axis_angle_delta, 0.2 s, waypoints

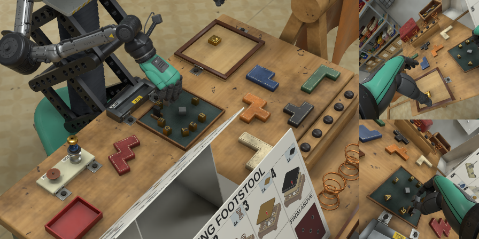R 556 -296 75, 1 0 -100, 100 4 1, 4, tips 15 33 124, 16 60 125, 6 44 65, -10 40 58, -21 41 53. L 495 -47 239, 0 0 -100, -100 0 0, 96, tips 15 12 123, 21 -106 124, 4 -106 125, -13 -107 122, -28 -104 102. Camera 1206 -1244 1175, -38 59 -72, 83 56 2

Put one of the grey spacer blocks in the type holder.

right position: -5.0 1.6 0.1; rotation: -0.07 0.10 -0.99 3.0; gripper: 0.0; thumb: 0.1 1.3 -0.4; index: 0.2 -1.2 -0.4; middle: 0.0 0.0 -0.2; ring: 0.0 0.1 -0.1; little: 0.0 0.1 -0.1
left position: 0.0 0.0 0.0; rotation: 0.29 -0.95 -0.13 0.1
